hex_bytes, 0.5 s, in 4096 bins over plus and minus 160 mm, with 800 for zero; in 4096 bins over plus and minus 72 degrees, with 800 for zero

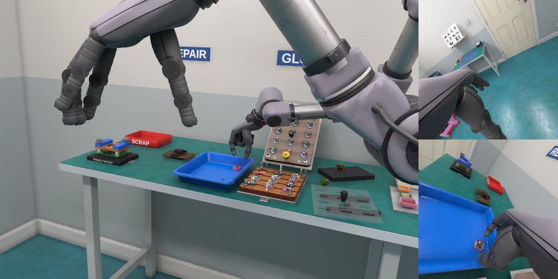R 123 353 1177, 0 100 -1, -63 0 78, 21, tips 15 21 125, 23 71 125, 5 43 74, -11 40 66, -27 38 59. L -79 73 384, 0 100 0, 100 0 -7, 96, tips 15 12 123, 26 -105 124, 5 -106 125, -16 -106 122, -40 -102 103. Base. Camera 421, 1 25 97, 100 -4 0

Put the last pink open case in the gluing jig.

7C58C18C27FE80080EC8A800800800800800800800800800800800800800800800800800800800800800000800800800800800800800800800800800800800800800800800800
